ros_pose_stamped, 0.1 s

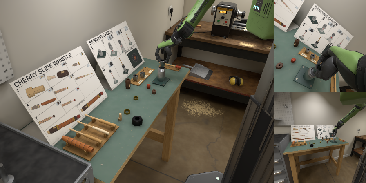R 278 -490 144, -1 -2 -100, 75 -67 1, 23, tips 15 28 124, 24 67 125, 6 65 125, -10 42 56. Base. Camera 687 692 741, -18 -82 -55, -98 20 2
pose: {position: {x: 0.2783, y: -0.4898, z: 0.1440}, orientation: {x: 0.913, y: 0.408, z: -0.010, w: 0.008}}
gripper: {position: 0.0233}
thumb: {thumb_x: 0.0151, thumb_y: 0.0275, thumb_z: 0.1240}
index: {index_x: 0.0236, index_y: 0.0668, index_z: 0.1252}
middle: {middle_x: 0.0058, middle_y: 0.0648, middle_z: 0.1248}
ring: {ring_x: -0.0098, ring_y: 0.0423, ring_z: 0.0558}
base: {forward: 0.0000, left: 0.0000, turn_left: 0.000}

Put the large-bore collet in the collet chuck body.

pose: {position: {x: 0.2789, y: -0.4915, z: 0.1417}, orientation: {x: 0.913, y: 0.409, z: -0.007, w: 0.004}}
gripper: {position: 0.0084}
thumb: {thumb_x: 0.0170, thumb_y: 0.0476, thumb_z: 0.1179}
index: {index_x: 0.0220, index_y: 0.0561, index_z: 0.1223}
middle: {middle_x: 0.0057, middle_y: 0.0544, middle_z: 0.1207}
ring: {ring_x: -0.0098, ring_y: 0.0424, ring_z: 0.0557}
base: {forward: -0.0001, left: 0.0000, turn_left: 0.000}
